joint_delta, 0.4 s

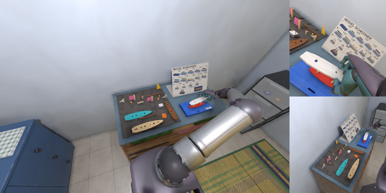R joints 77 68 26 53 23 56 -86, 461 -521 127, 9 11 -99, 99 12 10, 21, tips 16 22 107, 17 71 108, 6 45 63, -10 43 56, -22 41 51. Torso joints 726. Base. Head -16 47. Camera 38 132 812, 64 -19 -74, -27 -96 0

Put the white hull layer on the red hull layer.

R502525488488509456526485t501515495i502485493m500500500r500500500l501500500 B500500500
